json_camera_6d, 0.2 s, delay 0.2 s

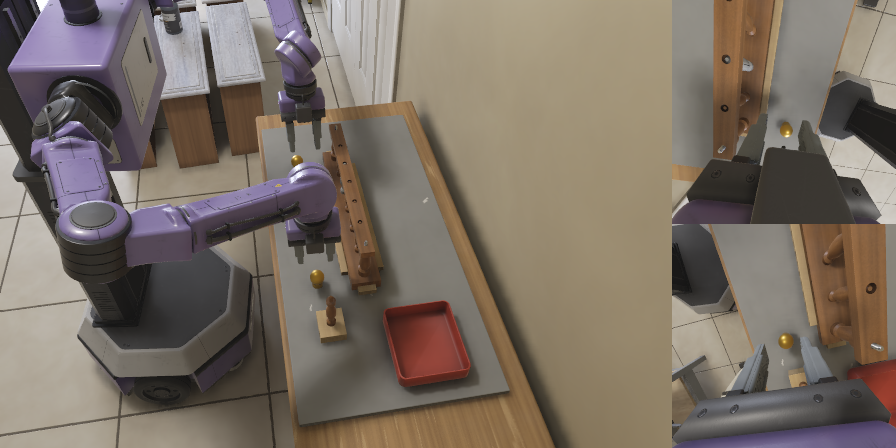R -41 57 1124, 0 54 84, 99 -9 5, 46. L -70 -181 1304, 3 77 64, -99 13 -11, 46. Base. Camera 988, 0 -66 -75
{"right": {"position": [-0.041, 0.057, 1.124], "rotation": [-0.101, -0.837, 0.538, 0.995, -0.087, 0.053], "gripper": 0.046}, "left": {"position": [-0.070, -0.181, 1.304], "rotation": [0.166, 0.628, -0.761, -0.986, 0.128, -0.110], "gripper": 0.046}, "base": [0.000, 0.000, 0.000]}

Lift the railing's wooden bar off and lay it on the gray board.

{"right": {"position": [-0.049, 0.027, 1.106], "rotation": [-0.004, -0.950, 0.312, 1.000, -0.008, -0.013], "gripper": 0.046}, "left": {"position": [-0.004, -0.150, 1.226], "rotation": [0.153, 0.410, -0.899, -0.986, 0.125, -0.110], "gripper": 0.046}, "base": [0.000, 0.000, 0.000]}
